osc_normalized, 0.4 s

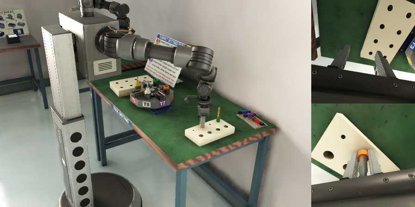R 459 -430 55, 1 0 -100, 56 83 0, 23. L 441 399 232, 0 0 -100, -3 -100 0, 58. Base. Camera -513 -1501 889, 48 75 -45, 84 -54 0

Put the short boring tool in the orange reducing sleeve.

[0.000, -0.001, 0.032, 0.000, 0.000, 0.000, 1.00, 0.000, 0.000, 0.000, 0.000, 0.000, 0.000, -0.06, 0.000, 0.000, 0.000]
